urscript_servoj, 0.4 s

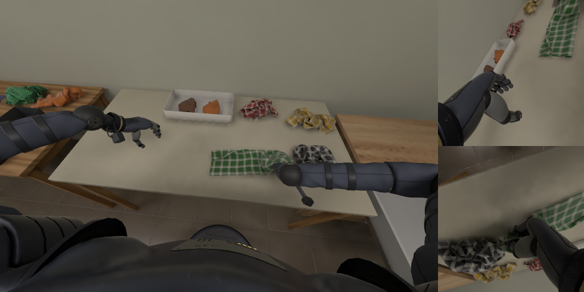R joints 72 48 -117 120 22 -79 -28, 460 -278 875, 66 -67 -34, 2 47 -88, 0, tips 18 52 119, 23 61 127, 3 52 124, -12 50 122, -27 50 109. L joints 98 86 -117 115 86 -36 -6, 454 350 972, 0 0 -100, -83 56 0, 59, tips 14 -10 124, 21 -84 125, 4 -84 125, -13 -85 122, -28 -87 110. Torso joints 765. Base. Head 8 55. Camera 122 10 1466, 57 8 -82, 14 -99 0
servoj([1.2612, 0.8338, -2.0334, 2.0954, 0.3773, -1.3844, -0.4800]) # right
rq_move(255) # right
set_thumb([0.018, 0.052, 0.119]) # right
set_index([0.023, 0.061, 0.127]) # right
set_middle([0.003, 0.052, 0.124]) # right
set_ring([-0.012, 0.050, 0.122]) # right
set_little([-0.027, 0.050, 0.109]) # right
servoj([1.7058, 1.5056, -2.0358, 2.0149, 1.5014, -0.6238, -0.1026]) # left
rq_move(98) # left
set_thumb([0.014, -0.010, 0.124]) # left
set_index([0.021, -0.084, 0.125]) # left
set_middle([0.004, -0.084, 0.125]) # left
set_ring([-0.013, -0.085, 0.122]) # left
set_little([-0.028, -0.087, 0.110]) # left
set_torso([0.765])
set_base([0.000, 0.000, 0.0000])
set_head([0.1386, 0.9595])

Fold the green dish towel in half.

servoj([1.2109, 0.8586, -2.0701, 2.1261, 0.2959, -1.4139, -0.4440]) # right
set_thumb([0.020, 0.074, 0.105]) # right
set_index([0.020, 0.034, 0.114]) # right
set_middle([0.005, 0.045, 0.120]) # right
set_thumb([0.015, -0.010, 0.124]) # left
set_middle([0.004, -0.085, 0.125]) # left
set_base([0.000, 0.000, 0.0001])
